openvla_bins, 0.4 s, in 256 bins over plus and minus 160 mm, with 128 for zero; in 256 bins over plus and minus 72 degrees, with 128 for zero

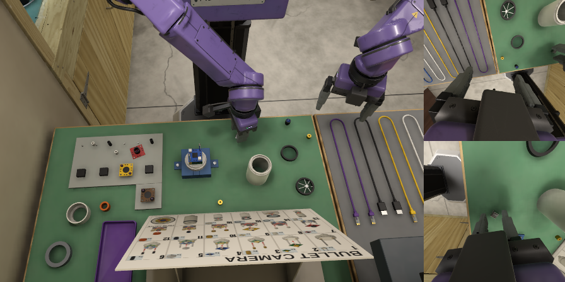R 78 -25 878, 0 46 89, 32 84 -44, 34. L 315 -78 743, 0 47 88, -94 -29 16, 94. Base. Camera 796, 0 -46 -89

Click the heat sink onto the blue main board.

128 130 131 128 128 128 91 128 128 128 128 128 128 255 128 128 128
